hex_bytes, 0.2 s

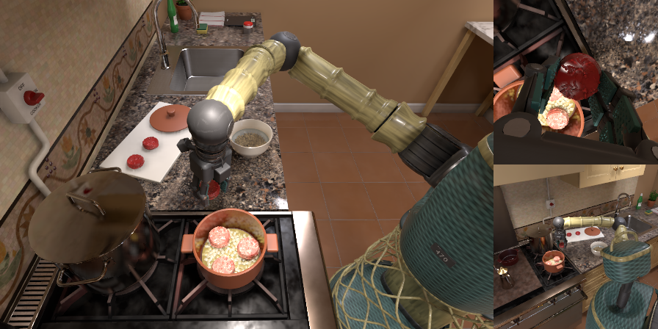R -83 557 441, -8 99 9, 71 0 70, 52. Base. Camera 1638, 1 72 69, 100 -1 0

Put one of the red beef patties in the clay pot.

5F87237DC7F181E8908BE800800800
